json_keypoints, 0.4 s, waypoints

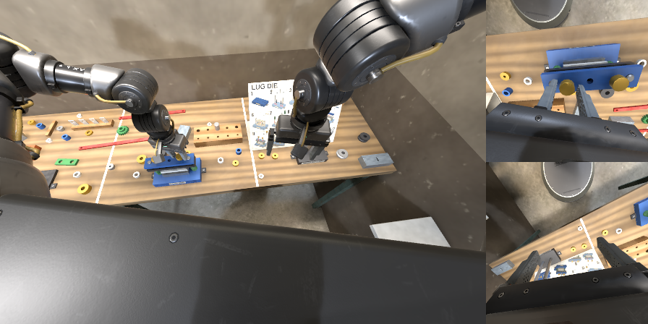R 374 -96 298, 0 0 -100, 0 100 0, 110. L 411 290 146, 3 0 -100, 8 100 0, 37. Base. Camera 115 8 693, 48 6 -88, 12 -99 0
{"right": {"points": [374.4, -95.8, 418.0, 374.3, -160.8, 298.0, 374.4, -30.8, 298.0]}, "left": {"points": [406.6, 290.0, 266.3, 412.9, 318.3, 146.3, 408.3, 261.0, 146.4]}, "base": [0.0, 0.0, 0.000]}

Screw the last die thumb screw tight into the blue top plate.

{"right": {"points": [374.5, -95.8, 417.8, 374.4, -160.8, 297.8, 374.4, -30.8, 297.8]}, "left": {"points": [406.2, 289.1, 265.9, 411.0, 299.0, 145.9, 409.3, 278.6, 145.9]}, "base": [-0.3, 0.0, 0.000]}
